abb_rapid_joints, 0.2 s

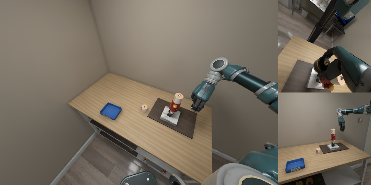R joints 79 84 -80 90 121 -106 -115, 364 -422 279, 1 0 -100, -57 82 -1, 48, tips 15 13 124, 24 77 126, 6 76 125, -10 42 56, -22 41 51. Torso joints 842. Base. Camera 131 -25 715, 68 -15 -72, -22 -97 0
MoveAbsJ [78.5,84.4,-80.0,89.5,121.5,-105.6,-115.3], vmax, fine, tool0;
g_MoveTo 47.9;
Set_thumb [14.9,13.4,124.4];
Set_index [23.7,76.9,125.7];
Set_middle [6.0,75.7,125.4];
Set_ring [-10.2,41.9,56.0];
Set_little [-21.8,41.4,51.0];
Set_torso [842.3];
Set_base [0.0,0.0,0.0];

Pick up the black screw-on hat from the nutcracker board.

MoveAbsJ [81.3,79.7,-79.3,87.8,119.0,-114.1,-121.8], vmax, fine, tool0;
g_MoveTo 32.9;
Set_thumb [16.0,33.1,121.3];
Set_index [22.4,66.7,124.3];
Set_middle [6.0,67.7,123.2];
Set_ring [-10.8,43.7,55.4];
Set_little [-21.3,41.0,51.3];
Set_torso [844.7];
